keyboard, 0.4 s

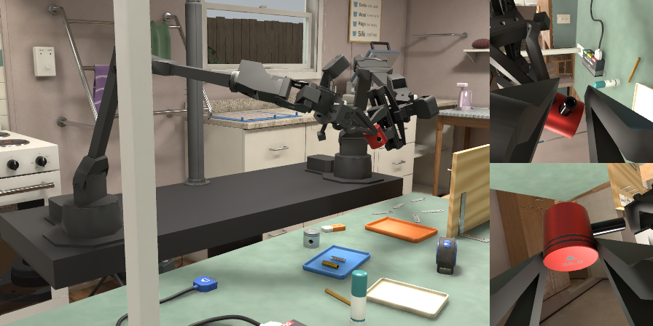R 261 137 1070, 91 39 12, -15 4 99, 37. L 271 155 1125, -62 29 -73, 38 93 4, 21. Camera 429, 0 19 98, 100 0 0

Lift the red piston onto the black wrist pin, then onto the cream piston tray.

R> x10 L> d2 s2 q1
